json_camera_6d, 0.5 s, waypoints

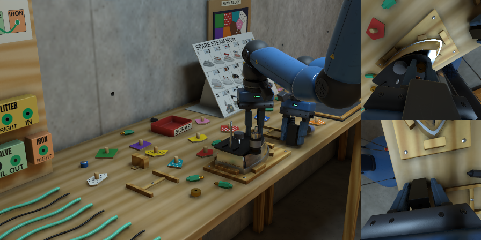R 351 59 1379, -14 98 15, -77 -20 61, 46. L 212 30 1263, 2 95 32, 100 -3 0, 22. Base. Camera 536, -2 -94 -33
{"right": {"position": [0.351, 0.059, 1.379], "rotation": [-0.627, 0.033, -0.778, -0.767, -0.200, 0.610], "gripper": 0.046}, "left": {"position": [0.212, 0.030, 1.263], "rotation": [-0.010, -0.319, 0.948, 1.000, -0.025, 0.002], "gripper": 0.022}, "base": [0.000, 0.000, 0.000]}

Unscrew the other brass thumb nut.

{"right": {"position": [0.351, 0.058, 1.379], "rotation": [-0.627, 0.033, -0.778, -0.767, -0.200, 0.610], "gripper": 0.046}, "left": {"position": [0.211, 0.029, 1.263], "rotation": [-0.899, -0.124, 0.420, 0.438, -0.295, 0.849], "gripper": 0.012}, "base": [0.000, 0.000, 0.000]}
